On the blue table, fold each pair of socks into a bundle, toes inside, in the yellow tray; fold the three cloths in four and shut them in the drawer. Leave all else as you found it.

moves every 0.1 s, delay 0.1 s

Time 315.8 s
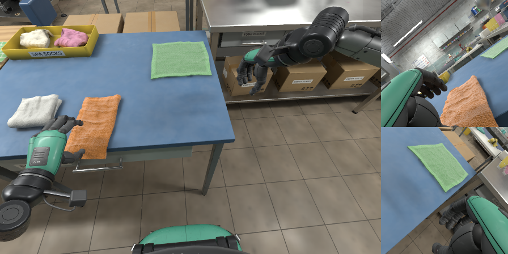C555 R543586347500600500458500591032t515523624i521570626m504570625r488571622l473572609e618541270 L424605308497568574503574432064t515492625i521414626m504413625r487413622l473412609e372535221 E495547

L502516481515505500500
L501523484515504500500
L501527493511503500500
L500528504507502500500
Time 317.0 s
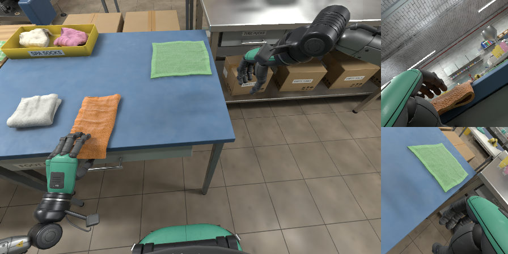C555 R543586347500600500458500591032t515523624i521570626m504570625r488571622l473572609e618540270 L424618310503549587499587451064t515492625i521414626m504413625r487413622l473412609e376555222 E495547

Lm500501500r500501500
L500499500t500496500i500504500m500505500r500505500l500502500
L500498499r500505500
L500498498t500496500i500504500m500505500r500505500
L500498498t500496500i500504500m500505500r500505500l499498499
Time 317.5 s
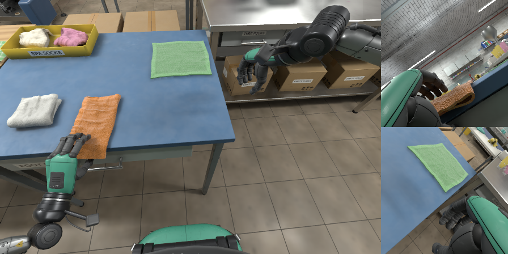C556 R543586347500600500458500591032t515523624i521570626m504570625r488571622l473572609e618540270 L424618310503549587499587451056t515489625i521418626m504418625r487418622l474417611e376555222 E495547

L500498498t500496500i500504500m500505500r500505500l499497498
L500498498t500496500i500505500m500505500r500505500l499494498
L500498498t500496500i500505500m500505500r500505500l499492498
L500498498t500496500i500506500m500505500r500505500
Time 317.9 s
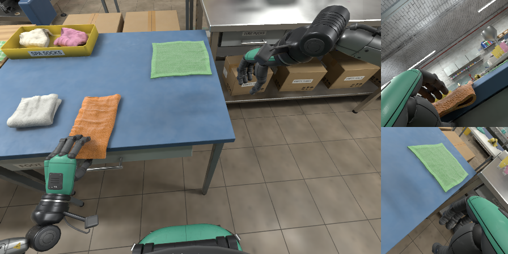C556 R543586347500600500458500591032t515523624i521570626m504570625r488571622l473572609e618540270 L424617309503549587498587451045t515484625i521424626m504425625r487424622l473414610e376554222 E495547

L500498498t500496500i500506500m500505500r500505500
L500498498t500496500i500506500m500505500r500505500
L500498498t500495500i500506500m500505500r500505500
L500498498t500496500i500506500m500505500r500505500
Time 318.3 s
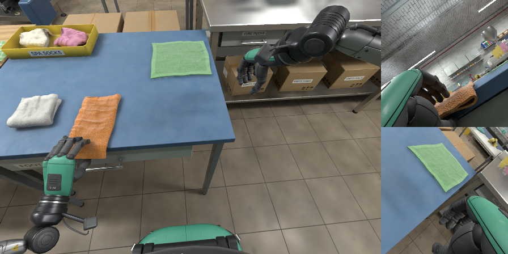C556 R543586347500600500458500591032t515523624i521570626m504570625r488571622l473572609e618540270 L424616308503549587499587451033t515479625i521431626m504431625r488431622l472409609e375553222 E495547

L500498498t500495500i500506500m500505500r500505500
L500498498t500495500i500507500m500505500r500505500
L500498498t500495500i500507500m500505500r500505500
L500498498t500495500i500507500m500505500r500505500
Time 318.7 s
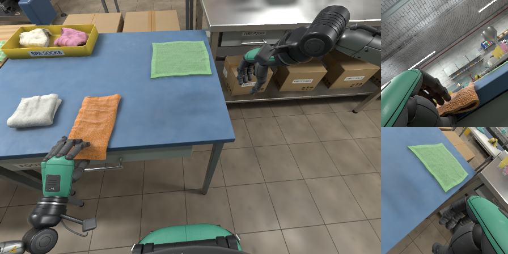C556 R543586347500600500458500591032t515523624i521570626m504570625r488571622l473572609e618540270 L424615307503549587498587451018t515473625i521440626m504438626r488438622l472409609e375552221 E495547

L500498498t500495500i500507500m500505500r500505500
Lt499495500i500508500m500506500r500505500
L500499498t499495500i500508499m500506500r500505500
Lt500495500i500509498m500506500r500505500
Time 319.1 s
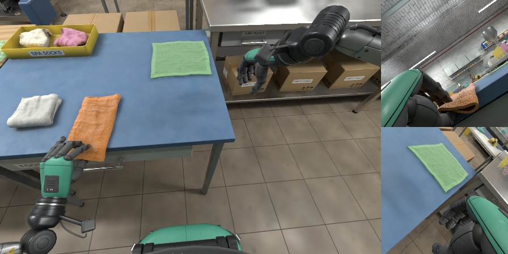C556 R543586347500600500458500591032t515523624i521570626m504570625r488571622l473572609e618540270 L424615307503549587498587451007t515467625i521446627m504444626r488444622l472410609e375551221 E495547

L500500498t500494499m500507499r500505500
L500500498t500493500i500505499m500507499r500506500
Lm500508499r500506500
Lt501488496i499510496m500506497r500505499
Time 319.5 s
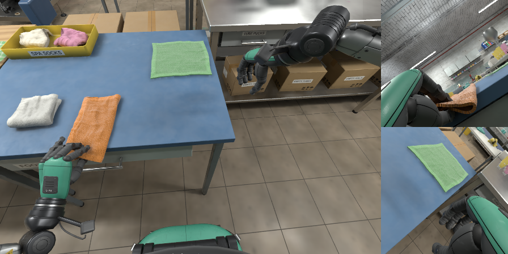C555 R543586347500600500458500591032t515523624i521570626m504570625r488571622l473572609e618540270 L424614306503548587498588452003t515466626i521448626m503448628r487450623l472409609e375551221 E495547

Lt503471488i498518492m501512494r500504499l500501500
Lt505459478i497524488m502516491l500502501
Lt506457477i497524488l500502501
Ll500502501
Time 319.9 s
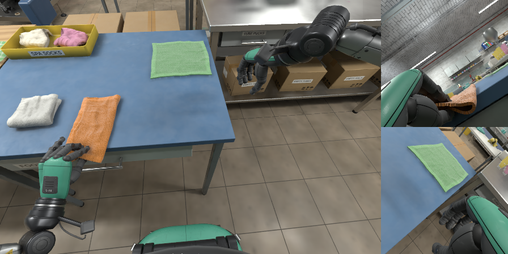C555 R543586347500600500458500591032t515523624i521570626m504570625r488571622l473572609e618540270 L424614306503548588498588452000t515464625i522449626m503449627r487451622l472411609e375551221 E495547

Ll501501500
hold
hold
L499499500498499500500
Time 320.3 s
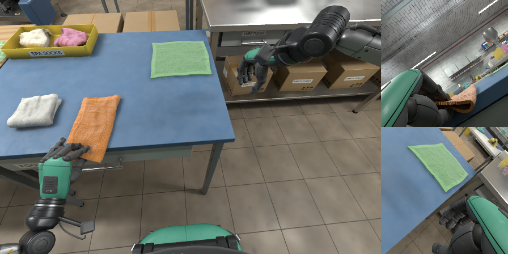C555 R543586347500600500458500591032t515523624i521570626m504570625r488571622l473572609e618540270 L424614306503548588498588452000t515464625i522449626m503449627r487452622l472414610e375551221 E495547

L499495501496499500500
L499489503494499500500
L500483506493499500500
L500479508490499500500
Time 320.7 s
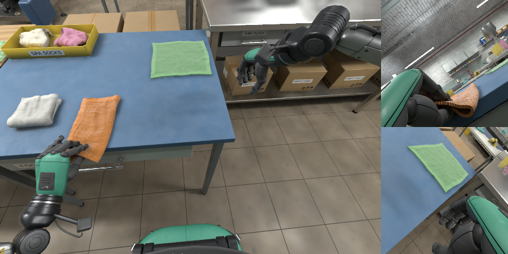C556 R543586347500600500458500591032t515523624i521570626m504570625r488571622l473572609e618540270 L424610308501555584499584445000t515463625i522449626m503450626r488454621l472415610e374545221 E495547

L500479509488499500500
L500480511487500500500
L500482512487500500500
L500484513487500501500
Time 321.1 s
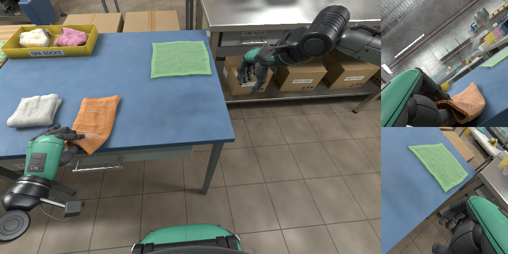C556 R543586347500600500458500591032t515523624i521570626m504570625r488571622l473572609e618540270 L424602312501571570500570429000t515463625i522449626m503450626r488454621l472415610e372532220 E495547

L500485513487500501500
L500486514486500500500
L499488514486500500500
L499489514487500500500
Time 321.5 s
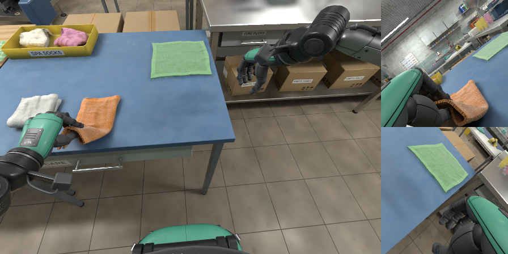C556 R543586347500600500458500591032t515523624i521570626m504570625r488571622l473572609e618540270 L424597317500583556499556417000t515464625i522449626m503451626r488454621l472415610e373525220 E495547

L499490515487500500500
L499491515487500500500
L500492515486500500500
L500492516486500501500
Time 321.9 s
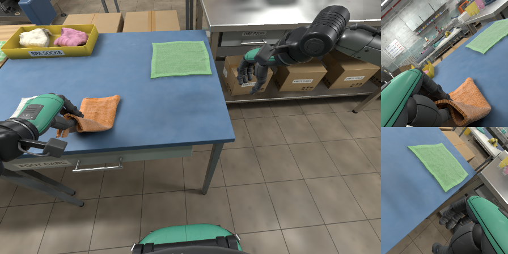C556 R543586347500600500458500591032t515523624i521570626m504570625r488571622l473572609e618540270 L424593324500593537499537407000t515464625i522449626m503451626r488454621l472415610e372526221 E495547

L500493516487500501500
L499495516487500500500
L499496516486500500500
L500498516486500500500
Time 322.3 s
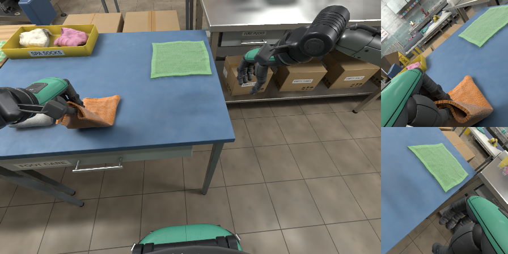C556 R543586347500600500458500591032t515523624i521570626m504570625r488571622l473572609e618540270 L423591330500598520499520402000t515464625i522449626m503451626r488454621l472415610e373539227 E495547

L500500516487500501500
L500503516487500501500
L500504516486500500500
L500505517486500500500
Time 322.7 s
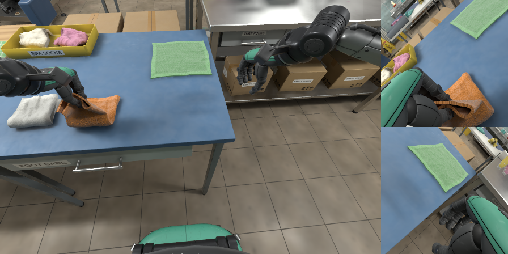C556 R543586347500600500458500591032t515523624i521570626m504570625r488571622l473572609e618540270 L423592336501600500499500400000t515464625i522449626m503451626r488454621l472415610e378554239 E495547

L500506517487500501500
L500507518487500501500
L500508517487500501500
L500510517487500501500
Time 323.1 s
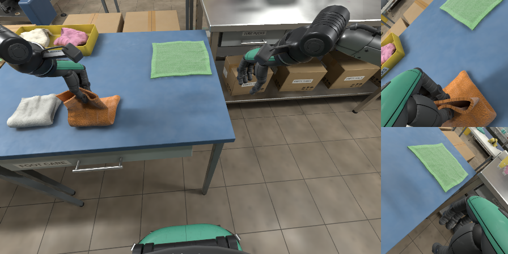C556 R543586347500600500458500591032t515523624i521570626m504570625r488571622l473572609e618540270 L423596343500597478499478403000t515464625i522449626m503451626r488453621l472414610e385560254 E495547

L500512517487500501500
L500514517487500500500
L499517517488500500500
L499517516489500501500
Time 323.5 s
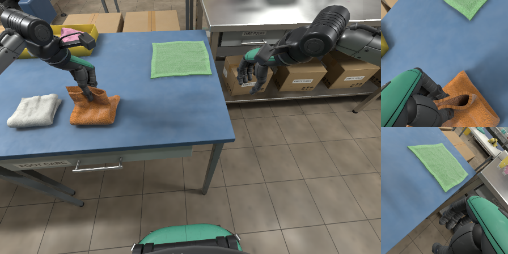C556 R543586347500600500458500591032t515523624i521570626m504570625r488571622l473572609e618540270 L423602349500592461499461408000t515463625i522449626m503451626r488453621l472414610e395562267 E495547

L500515513490500501500
L500511509493500501500
L500508506496500500500
L500504503498500500500
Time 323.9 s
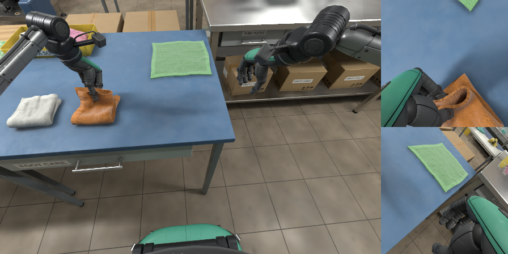C556 R543586347500600500458500591032t515523624i521570626m504570625r488571622l473572609e618540269 L423607353500587451499451413000t515463625i522449626m503451626r488453621l472414610e402561274 E495547

hold
L500500500
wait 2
L500500501501500500500t504466483i497518491m501508495r499496501l500498499
L500499503503500500500t502488494i499498499m501492499r499488501l500503500
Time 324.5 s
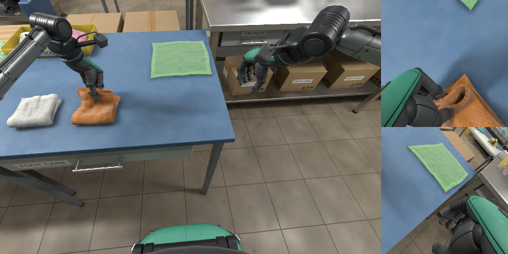C556 R543586347500600500458500591032t515523624i521570626m504570625r488571622l473572609e618540270 L423607353500587450499450413000t515463625i522449626m503451626r488453621l472414610e403561275 E495547

L499498506506500500500t500510499i499484500m500481499r498477502l501511500
L499497508509500500500t500517500i499481500r499476501l501510499
L499497509511500500500t500521501i499481498m501484499r501488499e491500492
L499497509512500500500t500510501i500491499m501492500r501495498
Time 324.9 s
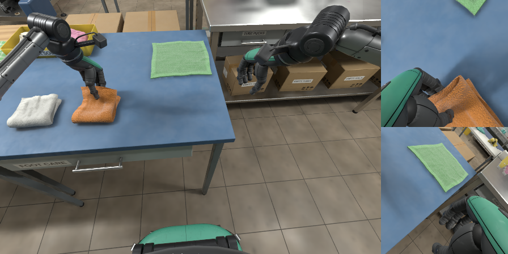C556 R543586347500600500458500591032t515523624i521570626m504570625r488571622l473572609e618540270 L423607356500591459499459409026t515474624i521432626m503433625r486429623l473425610e400561272 E495547

L499496509512500499500i500498500l500499499
L499496509512500499500
L499494509512500500500t500499500
L499492508512500500500
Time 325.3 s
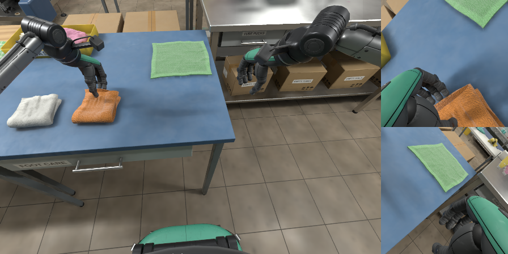C556 R543586347500600500458500591032t515523624i521570626m504570625r488571622l473572609e618540270 L423605361500597476499476403038t515480625i521427625m504427625r487427621l473425609e397563268 E495547

L500487505512500500500
L500484501510500500500
L500482499509500499500
L499481499507500499500
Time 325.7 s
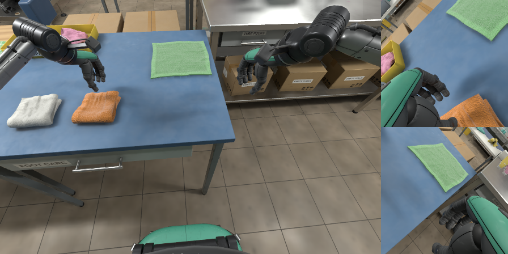C555 R543586347500600500458500591032t515523624i521570626m504570625r488571622l473572609e618540270 L422599364500600494499494400037t515479624i521427626m504427625r487427621l472425609e393563264 E495547

L502483499506501500500
L506483500506501500500
L510486501505502500500
L513488503503503500500
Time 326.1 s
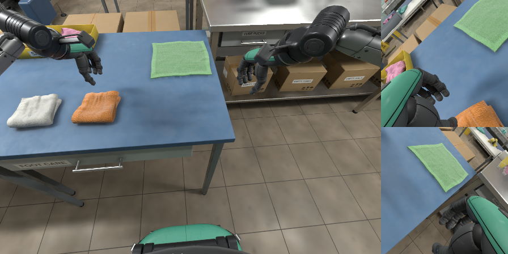C556 R543586347500600500458500591032t515523624i521570626m504570625r488571622l473572609e618540270 L424592364500600502498502400037t515479624i521427626m504427625r487427621l472425609e391562262 E495547

L514492503502504500500
L513494503502503500500
L510496502501502500500
L507497501
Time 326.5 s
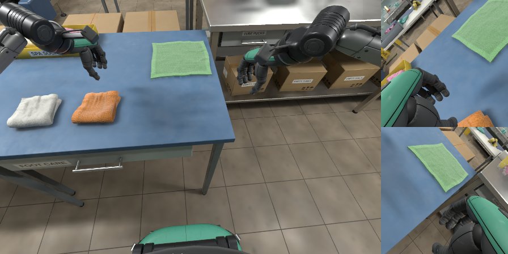C556 R543586347500600500458500591032t515523624i521570626m504570625r488571622l473572609e618540270 L429589365500600505493505400037t515479624i521427626m504427625r487427621l472425609e393562264 E495547

L504499500500501499500
hold
hold
R498500505t500499501i500501500m500501500r500501500l500502500 L504500503500501500500
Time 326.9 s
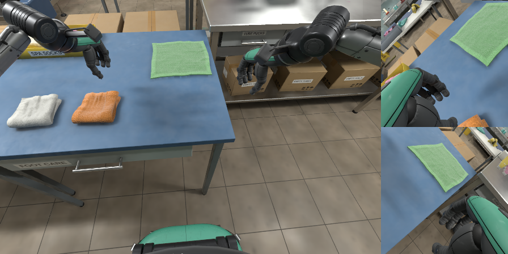C556 R543586347500600500458500591032t515523624i521570626m504570625r488571622l473572609e618540270 L431589365501600505492505400037t515479624i521427626m504427625r487427621l472425609e393562264 E495547

R495501512t500498501i500502500m500502500r500502500l500503500 L510500507
R492503520t500498500 L517501511499502501500
R490504526500501500500 L521503514499503501500
R487505530 L524505517499504500500
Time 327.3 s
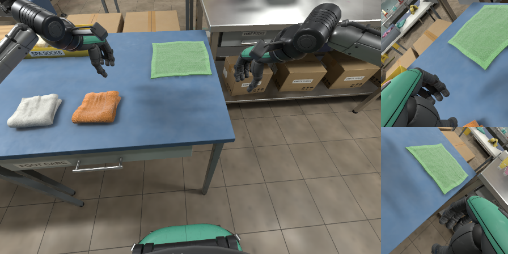C555 R541587353500600499458501591036t515521625i521572626m504572625r488573622l473575609e614543276 L436589369500600504490504401037t515479624i521427626m504427625r487427621l472425609e398563270 E495547

R485507532501501500500 L525505518499503500500
R485508532501501500500e477504523 L526506518499503500500
R485509532501501500500e476503522 L526507518499503500500
R485509533501501500500 L524508518499503500500
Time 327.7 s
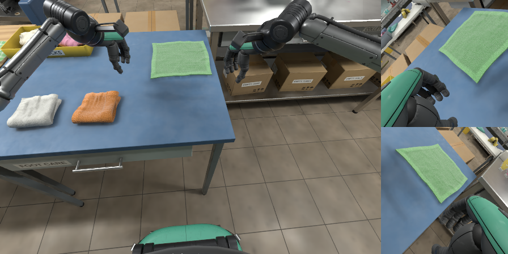C555 R534591369500600499459501591037t515521624i521572626m504572625r488573622l473575609e603545286 L448593378501600502484502401037t515479624i521427626m504427625r487427621l472425609e408563278 E495547

R484511532501501500500 L523510517499502501500
R483511532501501500500 L522509518499501501500
R484512531501501500500 L522511518499501500500
R484513531500501500500 L520512517499501500500
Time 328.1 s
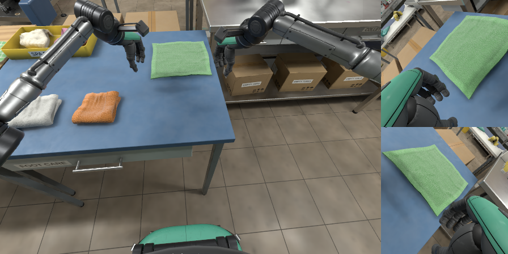C555 R527596382500600499460501592037t515521624i521572626m504572625r488573622l473575609e590548295 L458597385500600499482499402037t515479624i521427626m504427625r487427621l472425609e420561285 E495547

R483514530 L519513516499501501500
R483516529500501499500 L518515516499501501500
R484517529499501499500 L517516516499501500500
R485516525499501499500 L514516514499500500500
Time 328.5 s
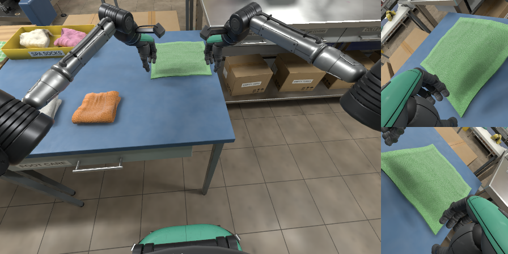C555 R520602393501600497461503592037t515521624i521572626m504572625r488573622l473575609e572549302 L465603391499600497480497402037t515479624i521427626m504427625r487427621l472425609e433557291 E495547

R487513521500501499500 L511513512499500500500
R491510515500501499500 L508510508
R494506510 L505506505500500501500
R497503504 L502503502
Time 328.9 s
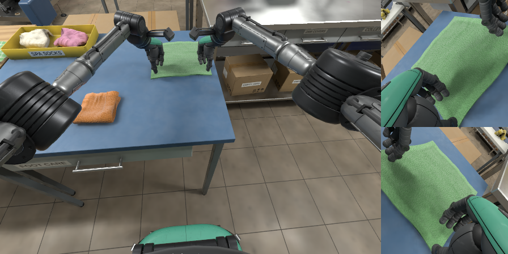C555 R515608401502600495462506592037t515521624i521572626m504572625r488573622l473575609e555548304 L469609396499600495480495402037t515479624i521427626m504427625r487427621l472425609e443552293 E495547

hold
hold
hold
R500503500 L499502500
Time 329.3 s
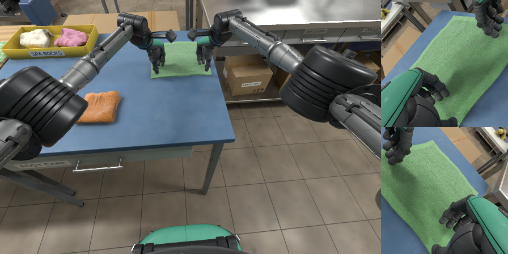C555 R515608401502600495462505592037t515521624i521572626m504572625r488573622l473575609e554548304 L470609396499600495480495402037t515479624i521427626m504427625r487427621l472425609e444552294 E495547

R500505500 L500505500
R500506500 L500506500
R501506500 L500506500
R500506500 L500507499
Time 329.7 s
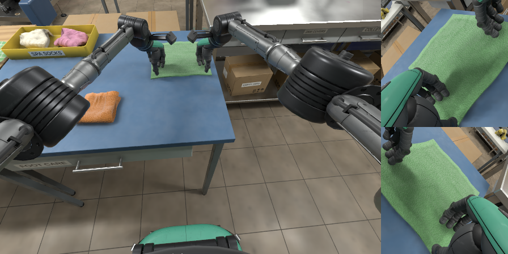C555 R515611402502600495462505592037t515521624i521572626m504572625r488573622l473575609e552549303 L469611396499600495480495402037t515479624i521427626m504427625r487427621l472425609e445552294 E495547

R500506500 L501506499
L500503500
L500501500
hold
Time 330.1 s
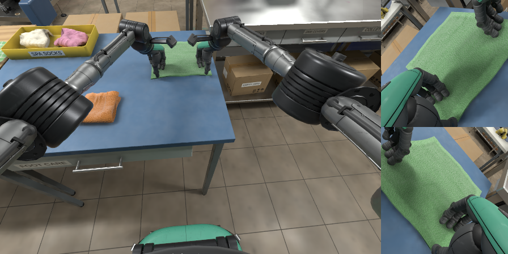C555 R515612402502600496462505592036t515521624i521572626m504572625r488573622l473575609e551549303 L470613396499600495480495402037t515479624i521428625m504427625r487427621l472425609e446552294 E495547

R500501500
Ri500501499
Rm500501500
Lm500500501
R500502499 L500501500
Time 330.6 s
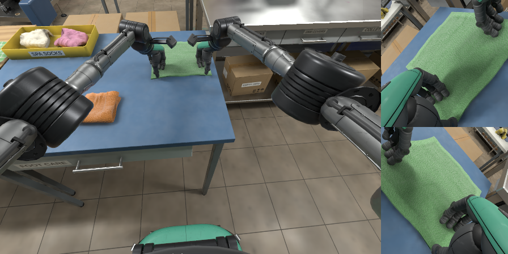C555 R515613402502600496462505592037t515521624i521572625m504572625r488573622l473575609e551549303 L470613396499600495480495402037t515479624i521428625m504427625r487427621l472425609e446552294 E495547

R500503500
Ri500501501
L500502500
Ri500501501
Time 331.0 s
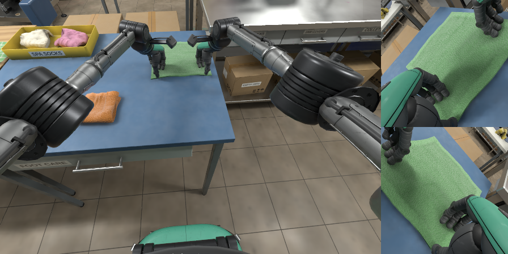C555 R515613402502600496462504592036t515521624i521572625m504572625r488573622l473575609e550549304 L470614396499600495480495402037t515479624i521427625m504427626r487427621l472425609e447552294 E495547

hold
R500502499
R500502495 L500501496
R500503489 L500501490
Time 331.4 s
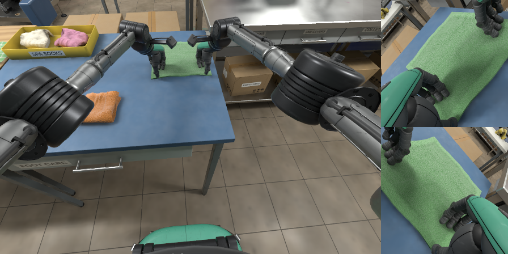C555 R515613401502600496462504593037t515521624i521573626m504573625r488573622l473575609e553550303 L470613395499600496480495402037t515479624i521427625m504427626r487427621l472425609e445554293 E495547

R501503482m501501501e537506498 L500502483
R501503476e539504496 L500502477m500500499e466521488
R501504471 L501502472499500499500
R501504469498500500500 L501502470
